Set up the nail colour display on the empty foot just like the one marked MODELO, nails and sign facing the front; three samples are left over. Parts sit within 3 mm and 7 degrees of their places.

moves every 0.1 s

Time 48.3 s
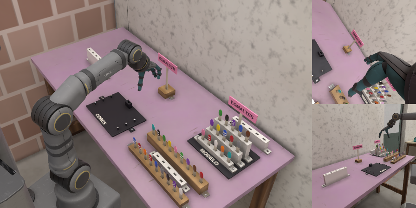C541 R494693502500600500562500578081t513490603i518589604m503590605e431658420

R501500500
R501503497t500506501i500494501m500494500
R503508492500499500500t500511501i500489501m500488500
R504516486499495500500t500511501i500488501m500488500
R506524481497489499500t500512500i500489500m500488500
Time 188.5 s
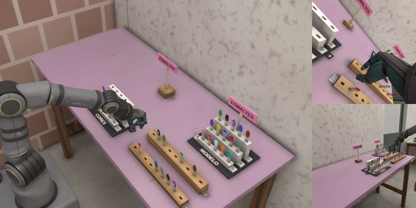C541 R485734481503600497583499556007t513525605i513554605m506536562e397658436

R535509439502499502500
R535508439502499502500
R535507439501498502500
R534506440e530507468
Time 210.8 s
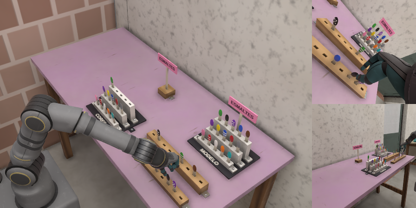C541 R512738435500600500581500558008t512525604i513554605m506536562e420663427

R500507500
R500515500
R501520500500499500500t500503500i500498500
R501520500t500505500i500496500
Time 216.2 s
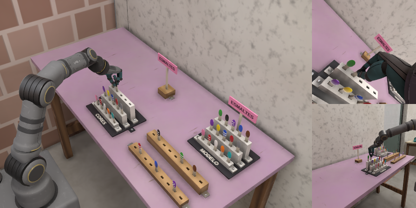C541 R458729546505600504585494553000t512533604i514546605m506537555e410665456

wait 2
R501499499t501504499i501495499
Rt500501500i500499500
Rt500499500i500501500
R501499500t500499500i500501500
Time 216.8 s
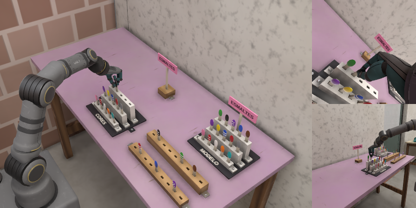C541 R458729546505600504585494553000t512532605i513547606m506537555e410665456

Rt500498500i500502500
R501498500t500497500i499503500
R500492499t500494500i499506500m500500502
R501484498m500500503
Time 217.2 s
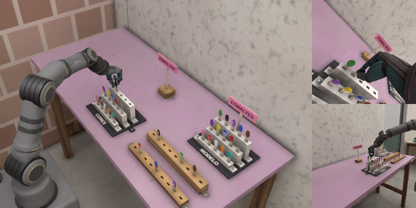C541 R458728546505600504585494553003t512528605i513550606m506537555e410665456

R504476492m500500503
R509475483t501499500
R517482467m500500502
R524493453
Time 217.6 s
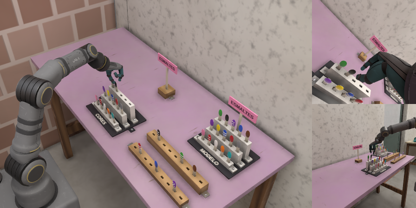C541 R460721542505600504585494553008t513525605i513554606m506537558e409663451

R529504443m500500502
R531509439499499501500
R532512438m500500502
R533513437499499501500
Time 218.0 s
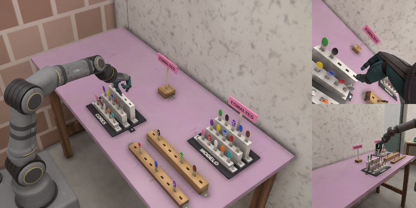C541 R469723523504600504584495554008t513525605i513554606m506537560e405660441

R532514437499499501500m499500502
R532514437
R532514438499499501500
R533513438499499501500m500500501
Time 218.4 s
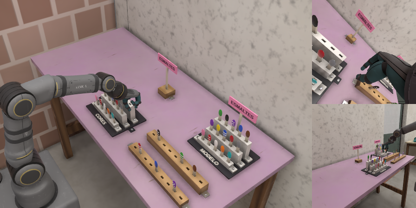C541 R479728503503600503584496555008t513525605i513554606m505536562e402658435

R533513438
R533513438499499501500
R532512437498498501500
R532512437
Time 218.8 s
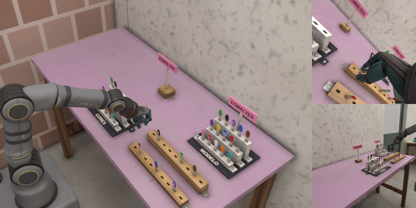C541 R490732483502600502583497556008t513525605i513554606m505536562e403658433

R533511437
R533510438499499501500
R533509437
R532508437499498501500
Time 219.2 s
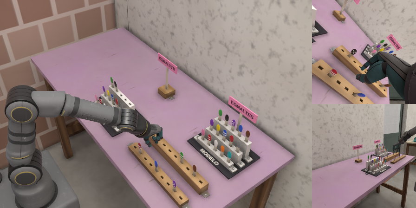C541 R500735463500600501582499557008t513525605i513554606m505536562e408659432

R532508437
R532507437
R532505438499499500500
R531503441
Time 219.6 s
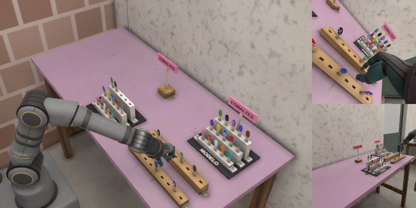C541 R510737442500600501581500558008t513525605i513554606m505536562e418662430

R525503452e525512485
R518503465
R510502480
hold
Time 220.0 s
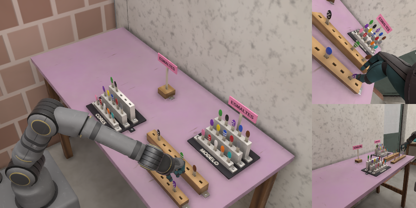C541 R517738429500600500581500558008t513525605i513554606m505536562e425666425

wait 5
R500500501
hold
hold
R500507501
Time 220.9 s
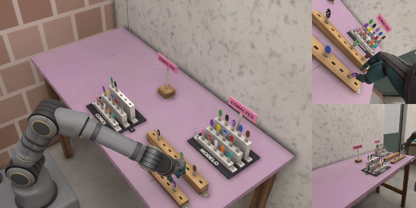C541 R517739428500600500581500558008t513525605i513554606m505536562e425666425

R500515501t500503500i501495500
R500522501500499500500t500506500i501492500
R501522500
R500516500t500505500i501492499
